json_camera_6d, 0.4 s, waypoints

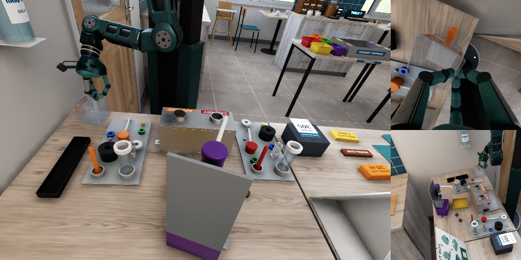R -387 -136 785, -10 78 62, 17 -60 78, 2, tips 0 -11 151, 7 4 150, -8 4 150. Base. Camera 505, 10 -78 -62
{"arm": {"position": [-0.387, -0.136, 0.785], "rotation": [-0.980, -0.183, 0.077, 0.174, -0.604, 0.778], "gripper": 0.002, "thumb": [0.000, -0.011, 0.151], "index": [0.007, 0.004, 0.150], "middle": [-0.008, 0.004, 0.150]}, "base": [0.000, 0.000, 0.000]}

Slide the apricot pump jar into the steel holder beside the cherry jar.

{"arm": {"position": [-0.384, -0.136, 0.785], "rotation": [-0.977, -0.192, 0.089, 0.188, -0.601, 0.776], "gripper": 0.000, "thumb": [0.000, -0.011, 0.151], "index": [0.007, 0.004, 0.150], "middle": [-0.007, 0.004, 0.150]}, "base": [0.000, 0.000, 0.000]}
